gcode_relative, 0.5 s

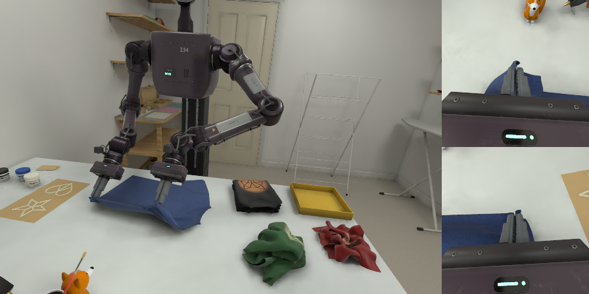R 494 -156 61, 73 0 -68, 0 -100 0, 3. L 533 130 129, 73 0 -68, 0 -100 0, 3. Base. Camera 1092 452 548, -91 -22 -34, -26 96 7

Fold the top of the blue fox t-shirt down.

T1 G91 G1 X-20.5 Y0.4 Z6.5 A0.0 B-4.3 C0.2 S0.0
T2 G91 G1 X-57.6 Y-0.3 Z19.0 A-0.4 B-4.2 C-0.3 S0.7
